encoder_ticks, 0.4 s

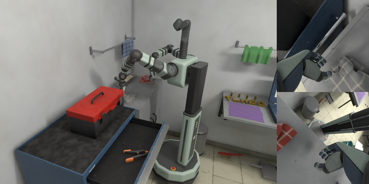R joints 103 24 77 112 66 -14 171, 412 -40 975, 51 26 -82, -85 0 -52, 24, tips 12 21 104, 17 58 105, 3 58 105, -11 58 102. L joints 143 46 8 112 49 -16 65, 408 379 965, 16 -50 -85, 27 -81 52, 28, tips 12 -19 105, 18 -59 105, 3 -60 106, -10 -60 102. Torso joints 797. Base. Camera -623 1458 1734, 56 -71 -44, -78 -63 2
3217,2316,2923,3319,2803,1885,3995,24,12,21,104,17,58,105,3,58,105,-11,58,102,3677,2573,2139,3324,2606,1862,2786,28,12,-19,105,18,-59,105,3,-60,106,-10,-60,102,797,0,0,2048

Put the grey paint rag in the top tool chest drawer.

3217,2316,2923,3319,2803,1885,3996,24,13,21,104,17,59,105,3,58,105,-11,58,102,3587,2390,2243,3325,2672,1839,2944,28,12,-19,104,18,-59,105,4,-60,105,-10,-60,102,797,0,0,2048
